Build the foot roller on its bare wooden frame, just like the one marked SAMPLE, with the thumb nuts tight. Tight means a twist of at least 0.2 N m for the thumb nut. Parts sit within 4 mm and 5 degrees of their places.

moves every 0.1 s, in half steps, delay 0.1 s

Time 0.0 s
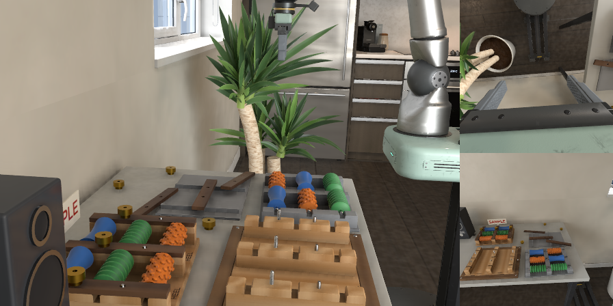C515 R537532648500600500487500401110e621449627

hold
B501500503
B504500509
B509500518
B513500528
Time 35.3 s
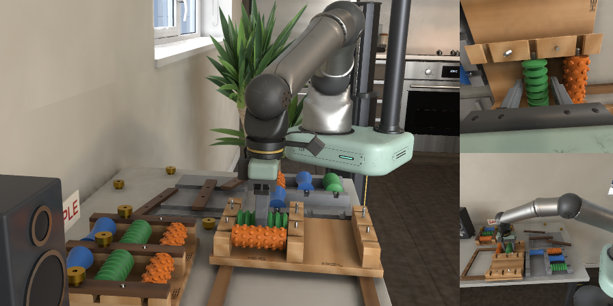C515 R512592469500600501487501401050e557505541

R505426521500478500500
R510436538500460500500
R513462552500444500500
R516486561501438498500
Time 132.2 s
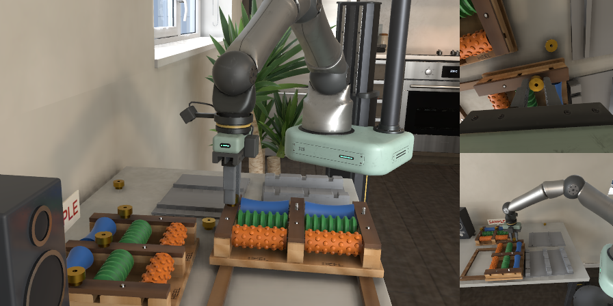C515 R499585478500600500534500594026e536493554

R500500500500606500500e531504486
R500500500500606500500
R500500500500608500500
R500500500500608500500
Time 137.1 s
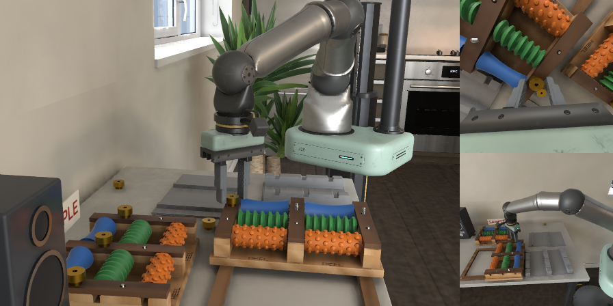C515 R499584478500600500417500444036e557501544

R449470552502482507500
R426486575502474511503
R418494585502470511500
R417500587504470512500e481472523
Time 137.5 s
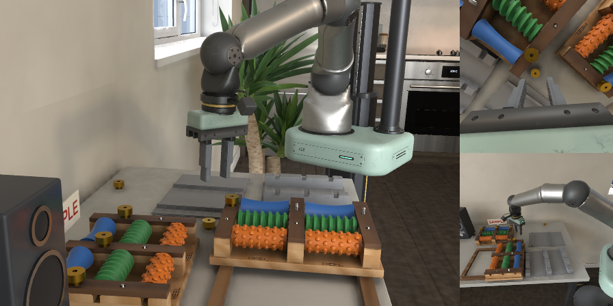C515 R488577489495600501425497434040e555493548

R416500589506470513500e480478520
R416500589506470513500
R414498588507472511500
R415500586509472512503
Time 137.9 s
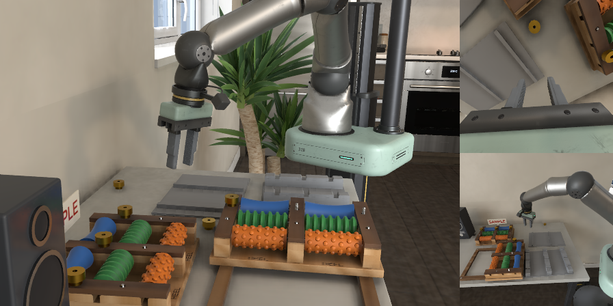C515 R470577509485599501443493418039e549487554

R417500587509470512500
R416498589509470512500
R416498589509472512500
R417504587510472512500
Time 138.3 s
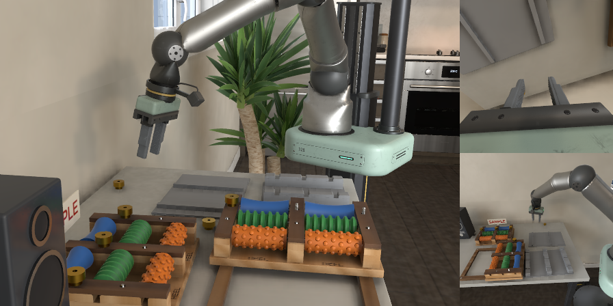C515 R450576528476597503464494407042e540483560

R417508587510472512500
R431530571509476510500
R458562544506486507500e460526498
R480574520503494503500e471534487
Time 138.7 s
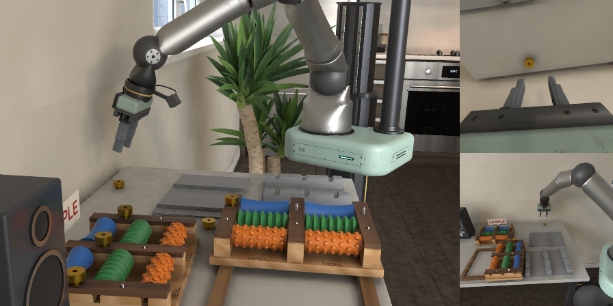C515 R433580547468595504484499401042e529483566

R493562508e481530489
R499540502
hold
hold
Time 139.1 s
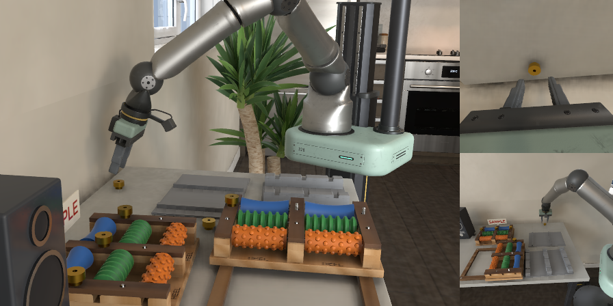C515 R430593549466594505487500401042e524489564

hold
hold
R501518503
R502536505
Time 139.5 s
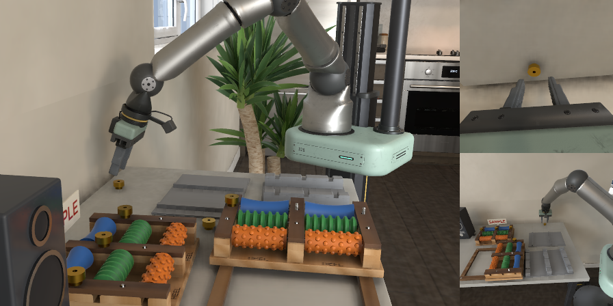C515 R430593549466594505487500401042e524489564

R500540504
R499532502
R500518500
hold
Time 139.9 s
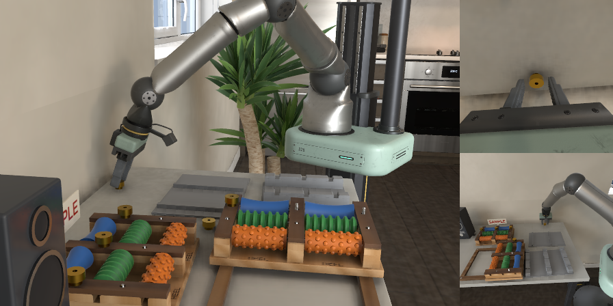C515 R430602550466594505487500401042e522493563

hold
R500500500498500499460
R500502500498500499460
R500500500500500500469
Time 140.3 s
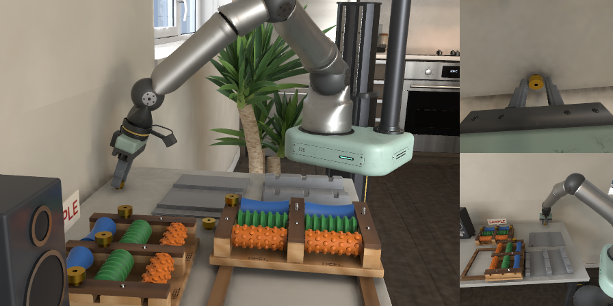C515 R430602550467594504487499401025e521493563

hold
hold
hold
R500474500
R500442500
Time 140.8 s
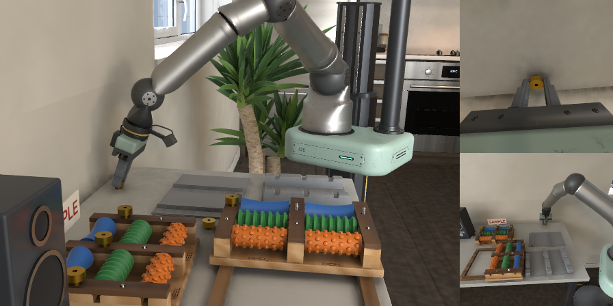C515 R430602550466594504487500401024e521493563

R500414500
R503400497
R530408477500494500500
R560430452500488500500
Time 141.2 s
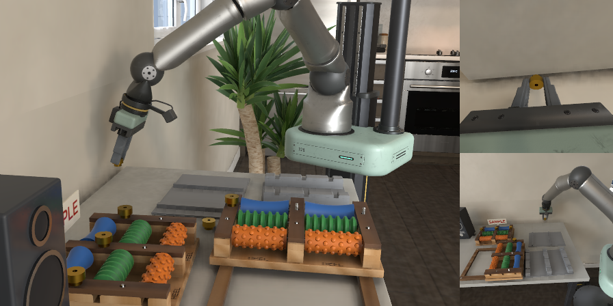C515 R431584550466594504487500401024e527484566

R583462437501484498500
R592488429501482498500
R596500424501480498500
R598502423501480498500e562488487
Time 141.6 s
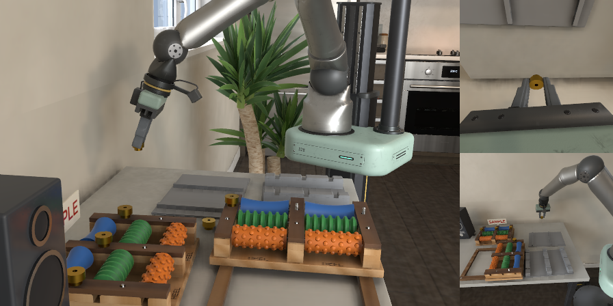C515 R448574537467594500499499400024e541475567

R598502425501480498500
R598500425501480498500
R598498425501480498500
R596500424500480500500
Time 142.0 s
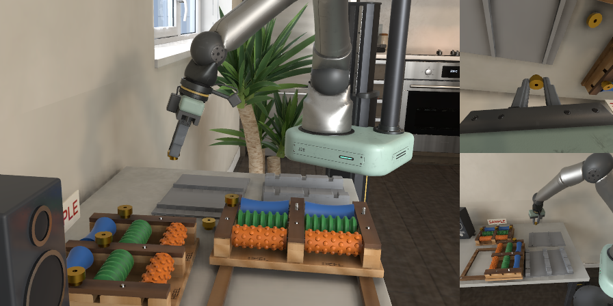C515 R470575520468595495515500401024e554473565

R596500424500480500500
R598500425498480499500
R598500425498480499500
R598500423500478500500
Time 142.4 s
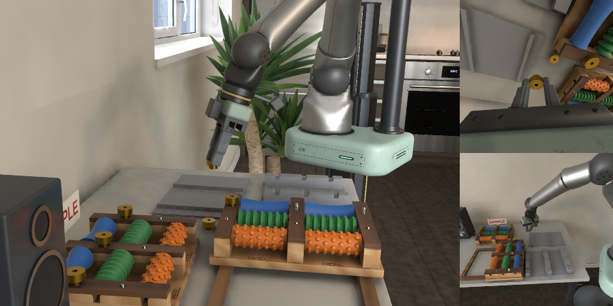C515 R492574503469595490530500405024e565473563

R596500424500480500500
R595500426500480500500e547518483
R592498429499480502500e544520484
R583500437499484502500e535518485
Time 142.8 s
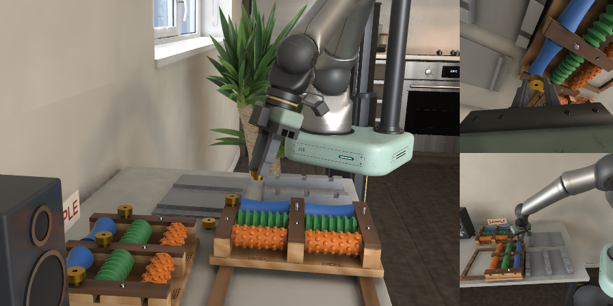C515 R513574486471595485545500411024e575475560

R560504452497488501500
R539508470500492500500
R518504485500496500500
R506500496
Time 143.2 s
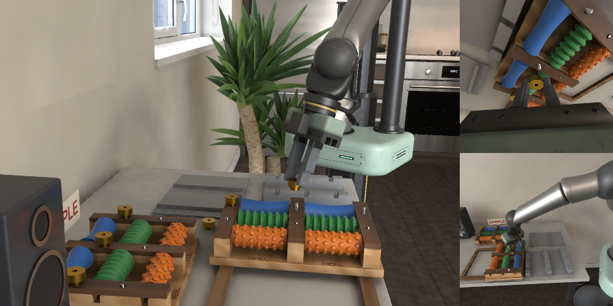C515 R528575475472594482553500415024e581479558

hold
hold
hold
R498504499
R498510499
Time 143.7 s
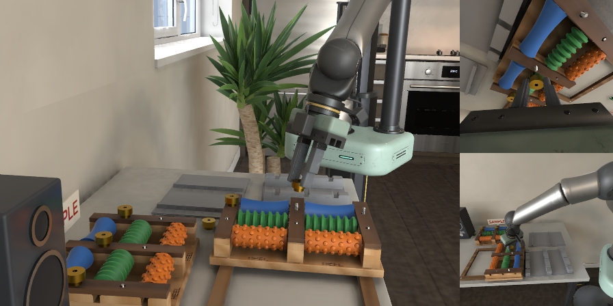C515 R529575475472594482554500416024e581479558

R498512499
R500510500
R500510500
R499510497
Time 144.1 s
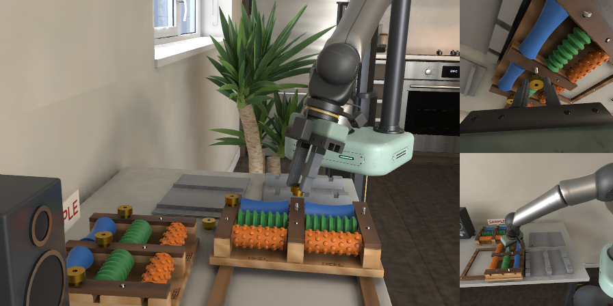C515 R528578475472594482554500416024e581480557

R499510497
R500510500
R500510500
R500510500
